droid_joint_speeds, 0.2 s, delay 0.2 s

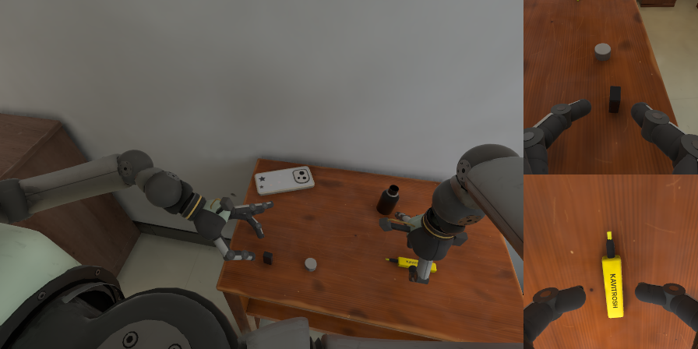R joints 90 84 -106 97 -72 -3 102, 417 -546 774, 4 0 -100, 100 0 4, 41, tips 0 -31 129, 23 102 129, 0 28 130, -23 102 129. L joints 41 19 -67 106 -51 -15 135, 369 -195 799, -9 -82 -57, -99 13 -3, 37, tips 0 29 145, 23 -99 132, 0 -26 147, -23 -99 132. Torso joints 656. Camera 77 -314 1408, 62 18 -76, 22 -97 -5

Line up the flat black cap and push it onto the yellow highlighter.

[-0.02, -0.01, -0.01, -0.02, 0.03, 0.00, 0.00, 0.72, 0.000, 0.023, 0.001, 0.000, 0.000, 0.000, 0.000, -0.014, -0.003, 0.000, 0.000, 0.000, -0.02, -0.01, -0.01, -0.01, 0.02, -0.01, -0.02, 0.75, 0.000, -0.018, 0.001, 0.000, 0.000, 0.000, 0.000, 0.021, 0.000, 0.000, 0.000, 0.000, 0.000]
